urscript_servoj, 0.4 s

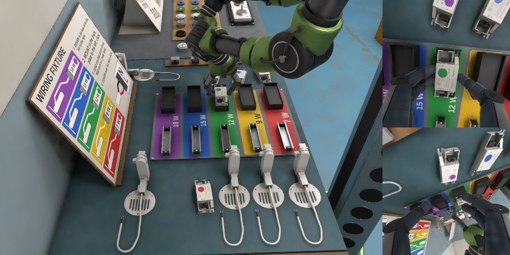R joints 17 4 77 -136 68 -19, 476 -191 95, -24 60 -76, -97 -13 20, 57, tips 0 -38 145, 12 37 146, -12 37 146. L joints -33 9 69 35 -97 49, 386 -62 51, 7 -12 -99, -94 -34 -2, 40, tips 0 29 145, 12 -28 147, -12 -28 147. Torso joints 802. Base. Camera 167 840 764, 25 -68 -69, -95 -32 -3
servoj([0.2892, 0.0698, 1.3383, -2.3676, 1.1830, -0.3322]) # right
rq_move(139) # right
set_thumb([0.000, -0.038, 0.145]) # right
set_index([0.012, 0.037, 0.146]) # right
set_middle([-0.012, 0.037, 0.146]) # right
servoj([-0.5766, 0.1580, 1.2108, 0.6028, -1.7004, 0.8495]) # left
rq_move(175) # left
set_thumb([0.000, 0.029, 0.145]) # left
set_index([0.012, -0.028, 0.147]) # left
set_middle([-0.012, -0.028, 0.147]) # left
set_torso([0.802])
set_base([0.000, 0.000, 0.0000])

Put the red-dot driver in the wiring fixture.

rq_move(138) # right
servoj([-0.5379, 0.1183, 1.3365, 0.6219, -1.7529, 0.9474]) # left
rq_move(102) # left
set_thumb([0.000, 0.047, 0.145]) # left
set_index([0.012, -0.046, 0.146]) # left
set_middle([-0.012, -0.046, 0.146]) # left
set_base([0.000, 0.000, -0.0003])
